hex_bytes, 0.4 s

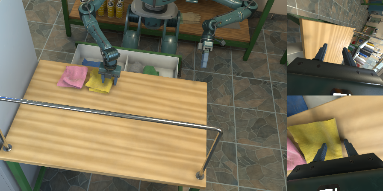R -88 1396 1164, -5 100 0, 99 5 -16, 55. L 399 1253 1182, -10 65 -75, -8 -76 -65, 49. Base. Camera 2210, 6 79 61, 100 -7 0

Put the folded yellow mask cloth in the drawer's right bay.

7FB7D880C7FF7F97FE9358008008008008008008CF800800800
